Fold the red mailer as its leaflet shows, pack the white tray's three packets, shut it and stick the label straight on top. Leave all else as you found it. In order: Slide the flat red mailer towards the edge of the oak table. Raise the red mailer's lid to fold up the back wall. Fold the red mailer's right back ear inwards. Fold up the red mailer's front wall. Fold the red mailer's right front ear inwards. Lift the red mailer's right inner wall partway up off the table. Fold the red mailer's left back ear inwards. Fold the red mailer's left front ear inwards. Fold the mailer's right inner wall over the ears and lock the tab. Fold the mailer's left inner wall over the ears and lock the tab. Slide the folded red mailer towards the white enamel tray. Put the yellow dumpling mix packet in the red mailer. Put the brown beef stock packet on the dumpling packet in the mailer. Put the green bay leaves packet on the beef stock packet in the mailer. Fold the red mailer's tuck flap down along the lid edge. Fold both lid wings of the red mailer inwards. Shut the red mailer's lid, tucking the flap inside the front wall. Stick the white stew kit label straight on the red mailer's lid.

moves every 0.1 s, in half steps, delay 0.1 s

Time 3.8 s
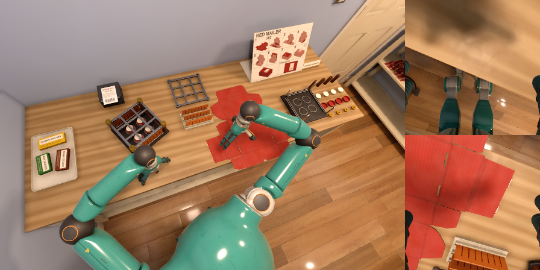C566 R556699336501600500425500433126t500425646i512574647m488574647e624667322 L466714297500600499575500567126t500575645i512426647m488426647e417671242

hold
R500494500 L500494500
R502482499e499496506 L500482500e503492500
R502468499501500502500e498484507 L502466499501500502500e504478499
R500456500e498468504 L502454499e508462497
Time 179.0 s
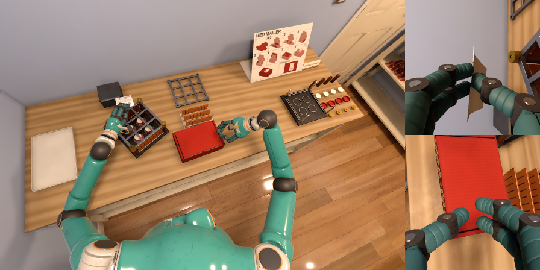C566 R540695337443581510476471593006t500488646i512511647m488511647e603690278 L435690361519518596508598480000t500506645i512494646m488493647e391717248

L591502435500496500500
L574502449
L538500474
hold
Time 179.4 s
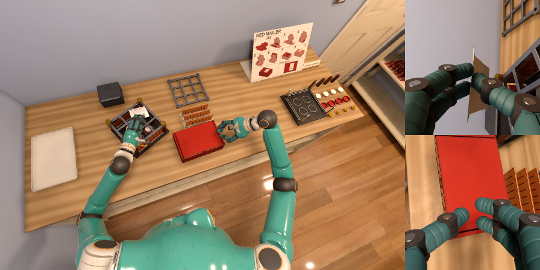C566 R540695337443581510476471593006t500488646i512511647m488511647e603690278 L450690350517518597508598481000t500506645i512494646m488493647e401725247

hold
hold
hold
hold
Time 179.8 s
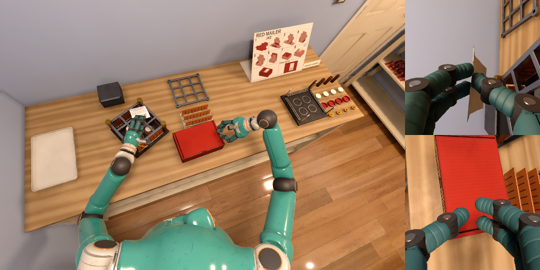C566 R540694337443581510476471593006t500488646i512511647m488511647e603690278 L450690350518518597508598480000t500506645i512494646m488493647e401725247

B499497503
B498492510
B497486517
B496481524
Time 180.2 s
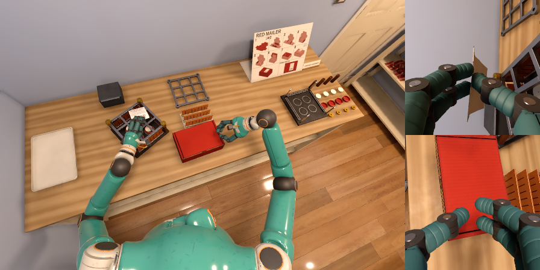C566 R539695337443581509473471592006t500488646i512511647m488511647e604690280 L449690348515518597509598481000t500506645i512494646m488493647e403725243

B495476530
B494472536
B493469540
L503500500 B493466543
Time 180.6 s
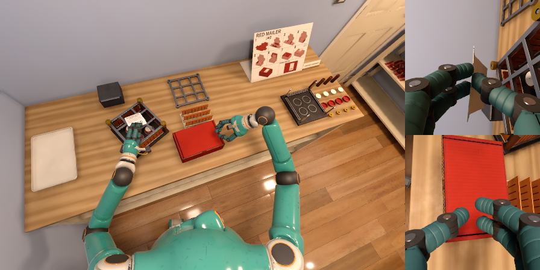C566 R538695337442581502464471589006t500488646i512511647m488511647e608690287 L447690338505518598511598482000t500506645i512494646m488493647e412725229

B493465544
B493465544
B493466543
L498500501500498500500 B493467542
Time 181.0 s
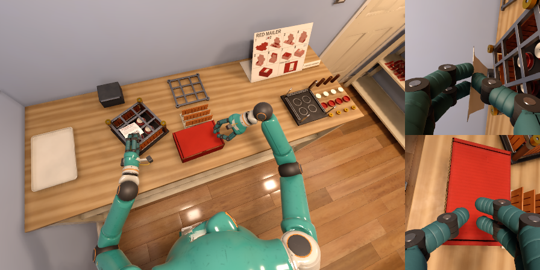C566 R536695337442581495453471584006t500488646i512511647m488511647e612690294 L446690327493518598512598483000t500506645i512494646m488493647e423725217

B494470538
B495474533
B495478528
B496483522
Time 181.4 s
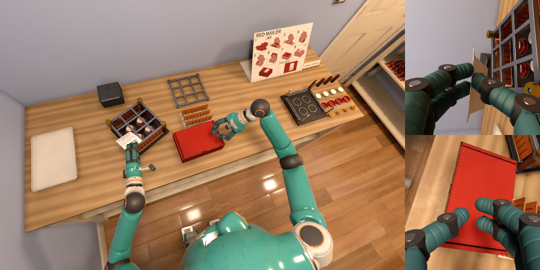C566 R535695337443581488443471577006t500488646i512511647m488511647e615690305 L446690316480518596514598485000t500506645i512494646m488493647e439725202

L499500498 B497489515
B499495507
hold
hold
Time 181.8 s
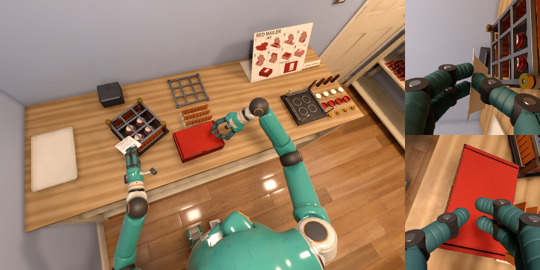C566 R534694336443581487441471576006t500488646i512511647m488511647e615690307 L446690313477518596515598485000t500506645i512494646m488493647e442725200

hold
hold
hold
hold
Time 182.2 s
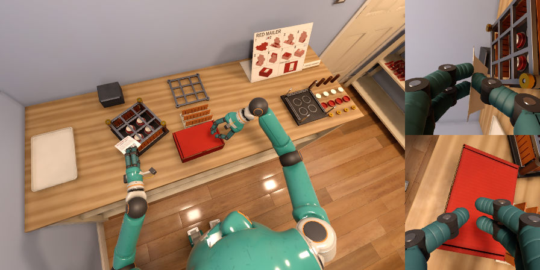C566 R534694336443581487441471576006t500488646i512511647m488511647e615690307 L446690313478518596515598485000t500506645i512494646m488493647e442725200

R502504506500502500500 L507502502500502500500
R520522535500508500500 L546510518500508500500
R540542565500514500500 L588518533500516500500
R549552581500518500500 L606522540499520498500
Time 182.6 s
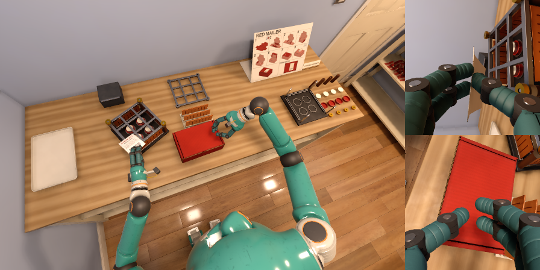C566 R537698341443581489444472578006t500488646i512511647m488511647e616690307 L453692316482518597514598485000t500506645i512494646m488493647e444726201

R545548576500518500500 L607522541499522498500
R526530548500512500500 L606522540500522500500
L605522538500520500500
R500500500 L606524540499520498500
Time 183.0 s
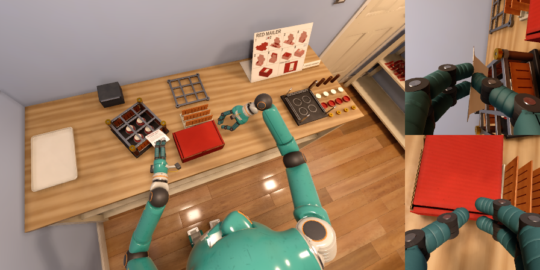C566 R545706354442581494453472584006t500488646i512511647m488511647e620691305 L477697324497518598512598482000t500506645i512494646m488493647e452729210

L607522541500522497500e532502541
L606524540499522498500
L606522540500522500500t500488493i500511494m500512494
L606520540500522500500t500489494i500510495m500511495
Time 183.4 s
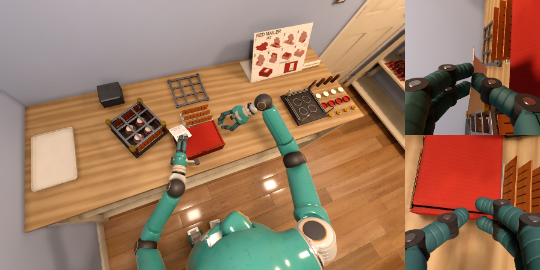C566 R545706354442581495453472583006t500488646i512511647m488511647e620691305 L505702334515518597510598480000t500506645i512494646m488493647e463730222

L599520538499520498500t500488494i500511495m500512495
L560514522499512498500t500486493i500513494m500513494
L519504505t500487493i500511494m500512494
Lt500489494i500510495
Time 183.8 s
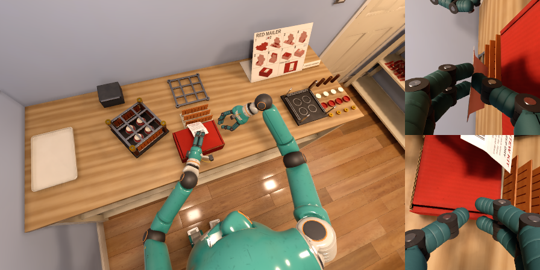C566 R545706354442581495453472583006t500488646i512511647m488511647e620691305 L519705339524519595508597479000t500506644i512494645m488493647e469729228

Lm500511495
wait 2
L498500501
hold
L498500501
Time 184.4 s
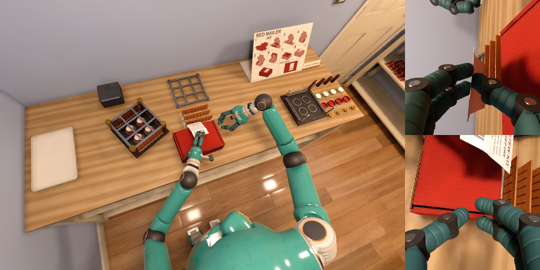C566 R545706354442581495453472583006t500488646i512511647m488511647e620691305 L519705339524519595508597479000t500506644i512494645m488494647e468729228

hold
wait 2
L503522488502500496500
R496498501500498500500 L507542480
R473498501500484500500 L507544480502500496500
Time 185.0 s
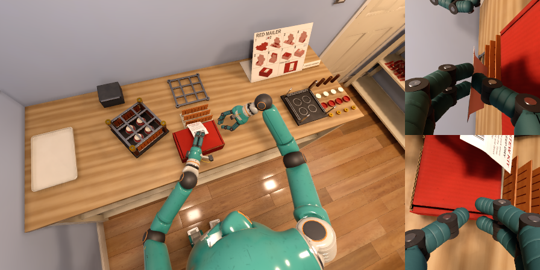C566 R545706354442581495453472583006t500488646i512511647m488511647e620691305 L519706338525518595509597479000t500506644i512494645m488494647e469730226

R446494501501468502500 L506536485
R434494503502462499500 L503536488
R438494502502464499500 L502532489
R463496501500478500500 L502520493
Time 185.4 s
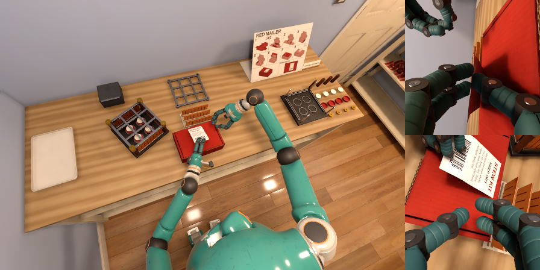C566 R533705354445581482435471570006t500488646i512511647m488511647e605683310 L520715335525516596512598481000t500506644i512494645m488493647e472735218

R487500500500494500500 Lt500488494i500513494m500513494
Lt500487493i500515493m500516492
L500520500t500485491i500517492m500518491
L500518500500500500500
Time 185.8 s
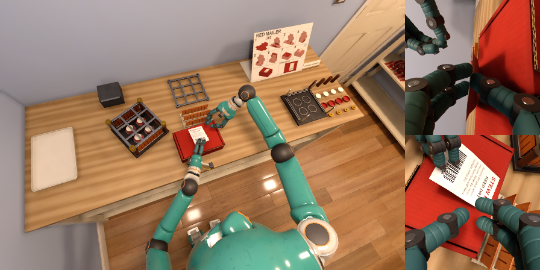C566 R530705354446581478431471566006t500488646i512511647m488511647e603682310 L521715334525516595511597480000t500504644i512493646m488493647e471735218

Lt500484490i500515493m500517491
hold
R501496504
hold
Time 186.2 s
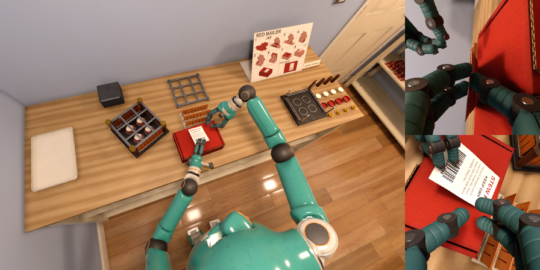C566 R530705354446581478431471566006t500488646i512511647m488511647e603682310 L521715334526517595511597480000t500504644i512492646m488492647e471734218

hold
hold
R465508487500496500500 L498510501
R431520472500492500500 L498506501
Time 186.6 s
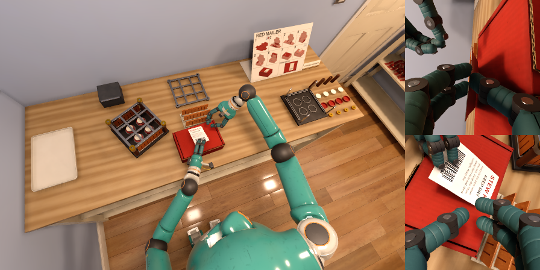C566 R527705353446581478430471565006t500488646i512511647m488511647e601682310 L521715334526517595511597479000t500504644i512492646m488492647e471734218

R426536469500492500500 L498504501
R442544477500496500500
R466552485500498500500
R486552495
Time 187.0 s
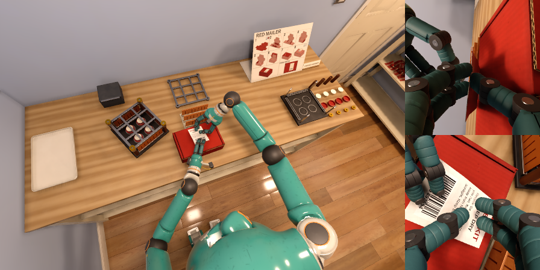C566 R515713348447581475427472563006t500488646i512511647m488511647e594685309 L520715334525517595511597480000t500504644i512492646m488493647e471735218

R499548498
R500540500
R500526500
hold
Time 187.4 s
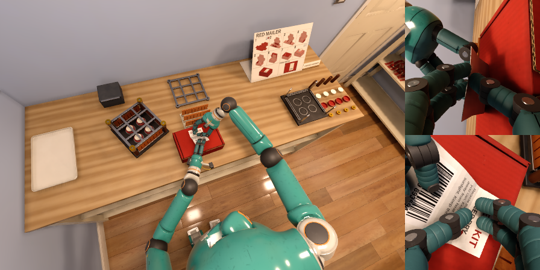C566 R514721348446581476427471562002t500492644i512511647m488511647e593689307 L521715334525516595511597480000t500504644i512491646m488493646e471735218

Rt500494502 Li500517492m500515493
Rt500493502
Rt500492503 Lt500488493i500513494m500511495
Rt500492503 Lt500496498i500505498m500504498
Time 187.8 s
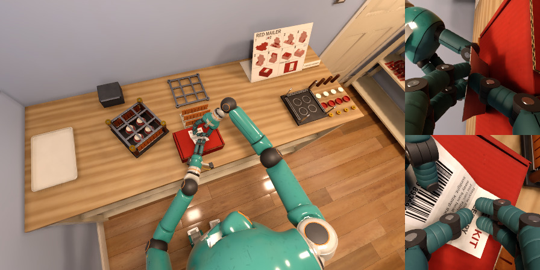C566 R514722348446581476427471562003t500491644i512511647m488511647e593689307 L521715334525517595511597480000t500504644i512491647m488494646e471735218

Rt500491503m500501500 Lt500501500i500499500m500499500
Rt500491503 Lt500502500i500499500m500498500
Rt500490504 Lt500504500i500498499m500497500
Lt500505500i500498499m500496500
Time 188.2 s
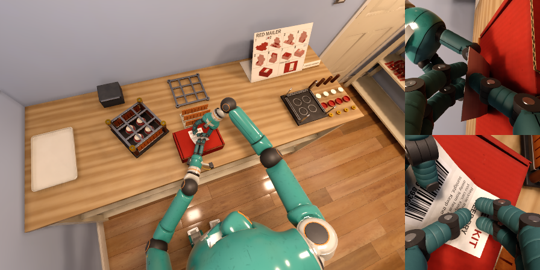C566 R514722348446581476428471562004t500490644i512511647m488511646e593690307 L521715334525516595511597480000t500505644i512486648m488492647e471735218

R503508498t500490503 Lt500512501i500495499m500493500
Rt500490503 Lt500514501i500495499m500494500
Rt500490503 Lt500515501i500498500
Lt500514501i500501500
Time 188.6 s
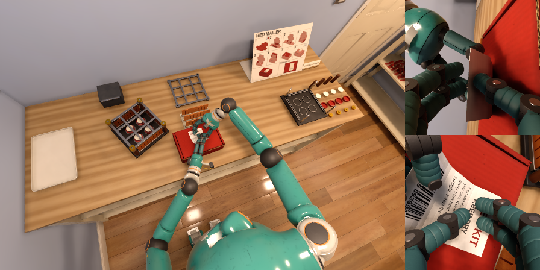C566 R514722348446581476428471562005t500489645i512511647m488511646e593690307 L521714334526516595511597481010t500511644i512482646m488486647e471734218

Rt500490503 L498516497t500514502
Rt500489504 L502518486t500513502
L506518475t500513502
L509516468
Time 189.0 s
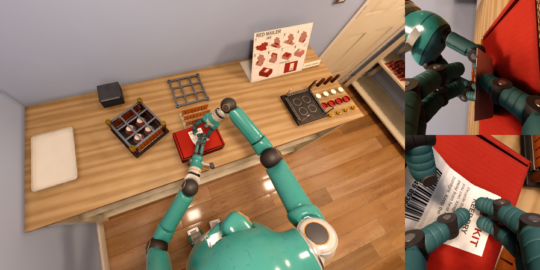C566 R514722348446581476428471562006t500489645i512511647m488511647e593690307 L521714332526517595511597480017t500518645i512484646m488484647e472734218

Rt500489504 L509504468
L511498459502500499500t500502500e500508467
L504488449499500498500t500503499i500493500m500492500e496508465
L481474439492494499500t500504499i500488500m500488500e493506465
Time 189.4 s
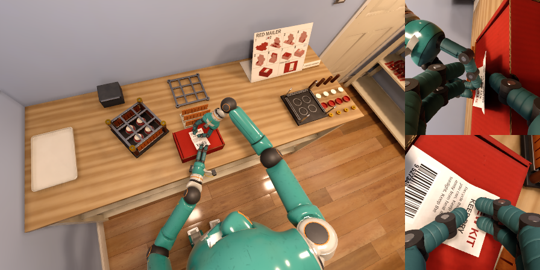C566 R514721348446581476427471562009t500486646i512511647m488511647e593690307 L523714322525517595512597479027t500527646i512483646m488483647e472737210

Rt500493502 L459462436488486501500t500502499i500490500
L448460449491476504500
R502510499500502497500t500489502i500504500m500504500 L446472463492470509500
R506498488498514497500t500488501i500505500 L449476469490466510500i500499500
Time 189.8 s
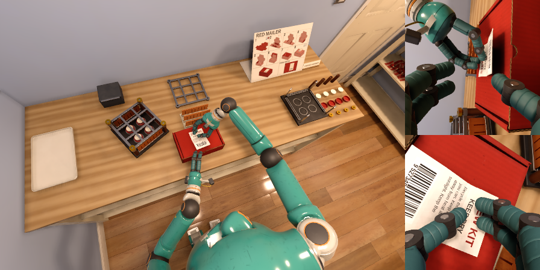C566 R514721348447581476428471563010t500485646i512512647m488512647e593689307 L512706311509525596512596474039t500529645i512473646m488473647e475739205

R509484476496528498500 L448478472490464510500
R513484465496534498500m500502500 L451476472490464510500
R514490459495536496500t500504499 L451476472491464512500e531498527
R512500456492536496500t500508499 L449478473491464512500
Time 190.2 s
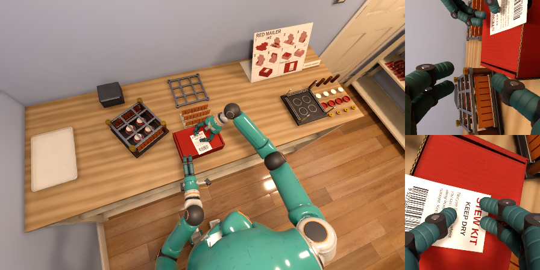C566 R516718341444582487444475579024t500475647i512516647m488516647e602697304 L500701304481531593512595470039t500529645i512472646m488473647e483739209

R511508462492534496500t500508499 L452480476492468509500
R509522473495528496500t500505499 L472488486494480505500
R505534484497522500500 L492498496
R502526493498512501500
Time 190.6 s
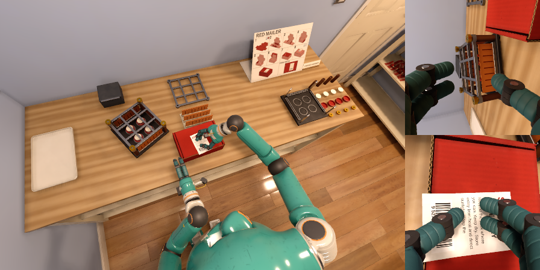C566 R518721335444583496461478589016t500482646i512516647m488516647e606703301 L493698301466534588513594468039t500529645i512472646m488473647e486739213

R502508499500504500500t500504500i500495500m500496500
R506482505504500499500t500504498i500495498m500495498
R516452511508498501500t500509496i500491497m500491497
R527426519506492501500t500503498i500499498m500498498
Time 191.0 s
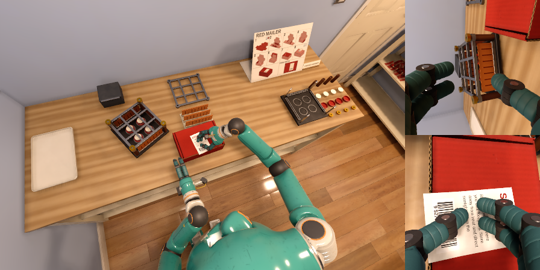C566 R519719335443582500464476590007t500488644i512512646m488512646e608705300 L493699301466534588513594468039t500529645i512472646m488473647e487739213

R539422528499486498500t500490502i500510501m500510501
R546418538492480496500t500480503i500518502m500518502
R552418541487476493500i500516502
R554418542486474491500e502394539
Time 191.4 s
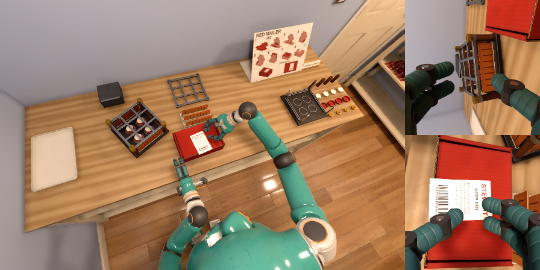C566 R529702342445583491453479586027t500478645i512521646m488522646e610694306 L493698301466534588513594468039t500529645i512472646m488473647e487739213

R550424540487476493500e510386533
R532452526492486496500t500498500e506426518
R510486507
hold
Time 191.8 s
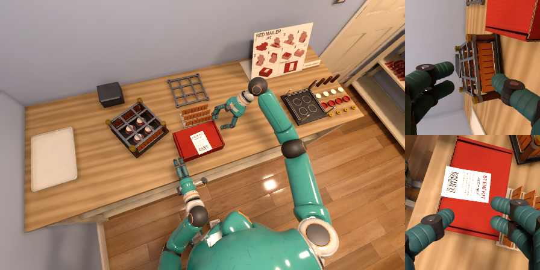C566 R537689348451584477441488580039t500471645i512528647m488527646e610673312 L493699301466534588513594468039t500529645i512472646m488473647e487739213

hold
hold
hold
R499504498
R499506498
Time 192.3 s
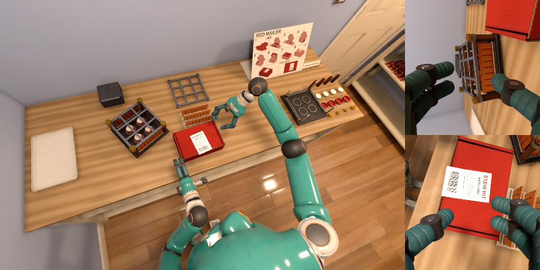C566 R537689348451584477441488580040t500471645i512528647m488527646e610673313 L493698301466534588513594468039t500529645i512472646m488473647e487739213

hold
hold
hold
L528522514497518490500t500496500i500505500m500505500
R499508498501502502500t500504500i500495500m500496500 L556542528493536480500
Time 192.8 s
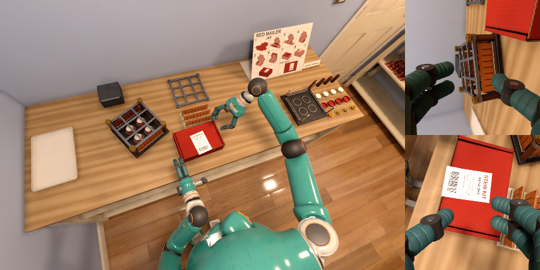C566 R537689348451584477441488580040t500471645i512528647m488527646e611673312 L494699301468535588513594468039t500529645i512473646m488473647e487739212

R500544490506508505500t500511500i500488500m500489500 L566548530493542478500t500496500i500505500m500505500
R504580482512514509500t500511500i500488500m500489500 L564548531493542478500t500496500i500505500m500505500
R505598476514518509500t500511500i500488500m500488500 L564550534493538478500t500496500i500505500m500504500e477500493
R503594478514520509500t500504499i500496499m500497499 L561548537495532481500t500496500m500503500
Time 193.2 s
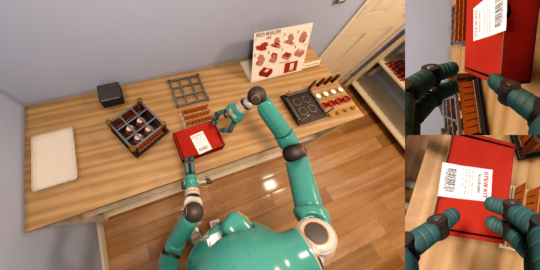C566 R537699346447584484446482582023t500479645i512519647m488519647e617682309 L507709307498542591517590459029t500524645i512478646m488478647e485740209

R501584482510514507500t500514494i500488495m500489496 L548546536496520488500t500499500i500501500
R500570487506508505500t500502500i500499499m500499500 L540542535498510494500t500493498i500506498m500507498
R498556491504504502500t500509497i500491498m500492498 L536540538t500499500i500501500m500502500
R498542494t500496503i500502502m500502502 L531538534t500494499i500505499m500505499
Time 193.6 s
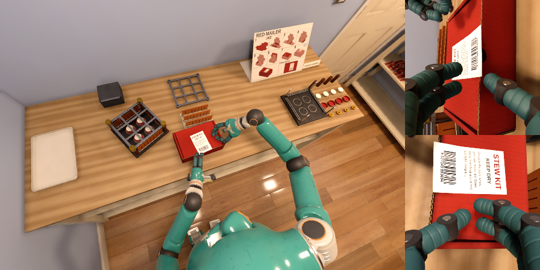C566 R537718342442581498457472586004t500490643i512510645m488511645e626698300 L521720316518544588518587454018t500518644i512483646m488484646e485739210

R499522498t500504499i500497499m500496499 L520524520t500502501i500498501m500497501
R500508500t500513494i500490496m500489496 L505508506t500502501
Rt500501500i500499500m500499500 Li500497501
Rt500493504i500506503m500505503
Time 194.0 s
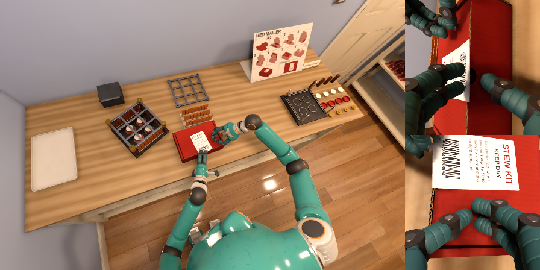C566 R537722341442581498457471586000t500495642i512505644m488506644e627699299 L524724320518543588518587454018t500518645i512483646m488483646e487739211

hold
hold
Rm500503501
R500500500m500501500
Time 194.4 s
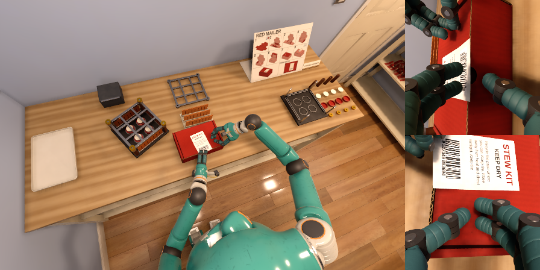C566 R537722341442581498457471586005t500489645i512511647m488511647e626699299 L524724320518544588518587454020t500520645i512482647m488482647e486739211

Rt500498500
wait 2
Rt500498501
R501502502 L499498508
R501506502 L497494522
R501508502 L497488525
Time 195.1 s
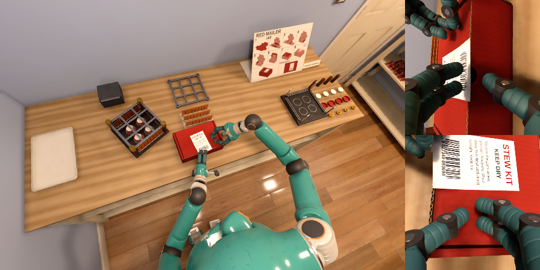C566 R537722341442581498457471586007t500488645i512511647m488511647e627699299 L524723321518544588518587454020t500520645i512482647m488482647e486738213

L499486516
L500484507
L498482507
L496486505
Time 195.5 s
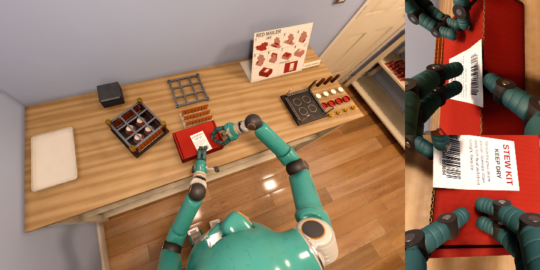C566 R537722341442581498457471586006t500488645i512511647m488511647e627699299 L523720324518544588518587454021t500520645i512482647m488482647e486737217

hold
hold
Rt500497501
hold
L501498504
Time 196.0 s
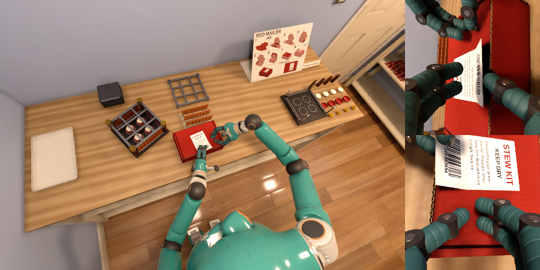C566 R537722341442581498457471586006t500488645i512511647m488511647e627699299 L523719324518544588518587454021t500520645i512482647m488482647e486737218

Rt500497502 L500496507
L498494511
L498496514
Rt500496502 L498498514
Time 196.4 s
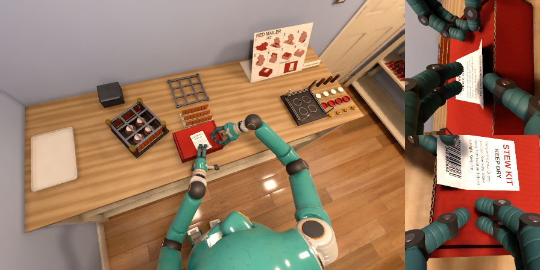C566 R537722341442581498457471586006t500488645i512511647m488511647e627699299 L523718326518543588518587454021t500520645i512482647m488482647e486737219

L498498514
L498498511
hold
Rt500496501
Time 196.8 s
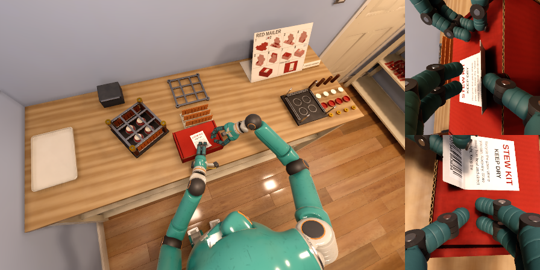C566 R537722341442581498457471586006t500488646i512511647m488511647e627699299 L523718328518544588518587454021t500520645i512482647m488482647e486736221

hold
hold
L501502502493500498500t500495500i500505500m500505500
L501504502489500496500
L500504503488500494500t500495500i500505500m500505500
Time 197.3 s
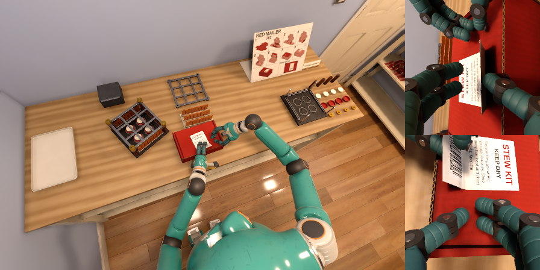C566 R537722341442581498457471586006t500488645i512511647m488511647e626699299 L523718328518546587519585451017t500518645i512484647m488484647e487735223

L500504500488500494500t500495500i500505500m500506500
L500504500486500495500t500495500i500505500m500505500
L502506499486500495500t500495500i500505500m500506500
Rt500496502 L502504499489500496500t500495500i500506500m500506500
